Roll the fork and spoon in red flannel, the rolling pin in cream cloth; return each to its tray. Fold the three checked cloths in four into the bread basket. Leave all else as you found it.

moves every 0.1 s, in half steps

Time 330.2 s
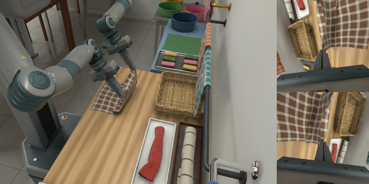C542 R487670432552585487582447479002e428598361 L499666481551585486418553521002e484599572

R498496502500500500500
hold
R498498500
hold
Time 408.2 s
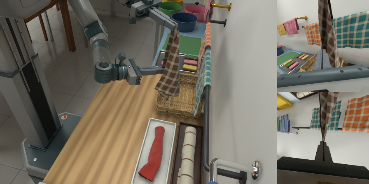C542 R537586436570519431571497571002e471532410 L533638442595513530530500405002e449627505

hold
hold
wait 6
R492500499500500496500e500498502 L495494506504506498500
R488500495501498490500e500496502 L493490511508512497500
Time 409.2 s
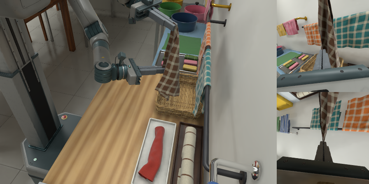C542 R536586435570518431570496571002e471532410 L532638442595513528528501404002e449628505

R485502493503496484500e500490504 L490488517514520495500
R481504490504496482500e499486506 L486486521517524493500
R479506490506496480500e499480510 L484484525521526494500
R475506488506496480500e499480512 L484484525523528492500
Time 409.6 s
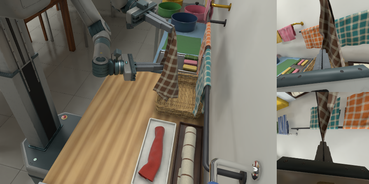C542 R534587434573513433568488572002e471529411 L531636445598508517517509402002e451631517

R475506488508496479500e499476514 L486482527525530492500
R473506486510496479500e500482520 L486482527527530492500
R473508488512498479500e500482518 L486482525527530494500
R473508488512498481500e500484518 L488484523526528496500
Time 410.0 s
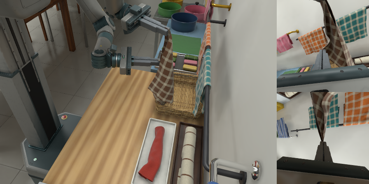C542 R529588431577506436563474573002e471525414 L528633450600503498497526403002e456631534

R475508488513498485500e499486510 L490486521524528498500
R475506488515498487500e498488500 L492486519524526498500
R475506486519498488500e497492490 L494488518524524498500
R475506486521496488500e496494482 L494488518524524498500
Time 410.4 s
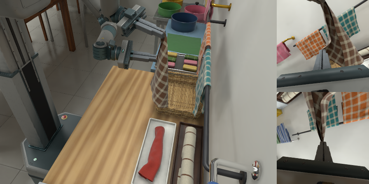C542 R525590429578506438559462571002e471523415 L527631453599504483483540410002e460629548

R475506486523496490500 L496488518526524500500e536466570
R475506488523496490500 L496488518526524500500e538460568
R475506488525496492500 L496488518526524500500
R473508488525496492500 L496490520526522500500
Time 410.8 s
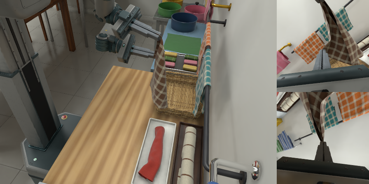C542 R522591427580510441555450567002e470522409 L527629456596507472472551419002e466623560

R475506488527496492500 L496490518528522501500
R473506490527496494500 L496490518528522501500
R475506492529496495500 L496488518528522501500
R474508494529496495500 L494490518528522501500
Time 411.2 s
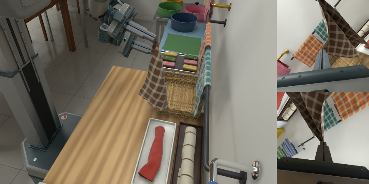C542 R518593425582516445552438559002e468523401 L527628459591513461462564433002e471616570

R474508498529496495500 L494488518528522503500
R474508500529496495500 L494488518528520503500e534440543
R474510502529498495500 L493488515528520503500
R474510504529500495500e491516467 L493486515530518503500
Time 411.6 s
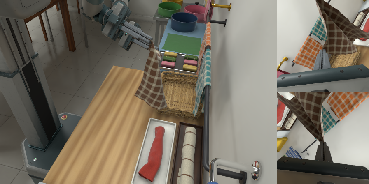C542 R514595426584524451548426547002e466525394 L526626463585523452453574452002e476606578

R473514506528504497500e494518475 L490486517532518503500
R471516507530506499500 L490482517534518505500
R467520509532510501500 L488480519536520505500
R463524509536512503500 L488478519538520505500
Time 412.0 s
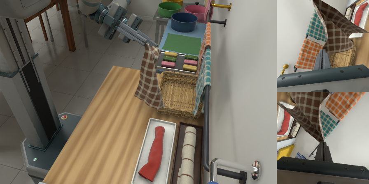C542 R509598427582532453550419531002e465529389 L525623466579535449447580473002e482595584

R463524509538514505500e492520477 L488476519538520505500
R461526509538516505500e495506488 L486476521540518506500
R461526511537518507500e498488500 L486476521539518508500
R459528512539520508500e498484500 L486474523539518508500
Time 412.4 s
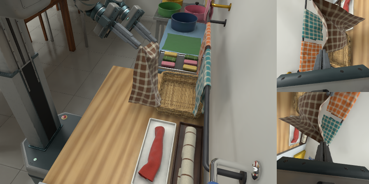C542 R503603429576546454554416507002e465532387 L523620470571549450442582498002e488581586

R461528513539522510500e496482498 L486474521537518507500
R461530513537522509500e497484494 L486474521536516505500
R463528511535520511500e493482491 L486476517534516505500
R465526511533518509500e493480489 L486476517532514505500
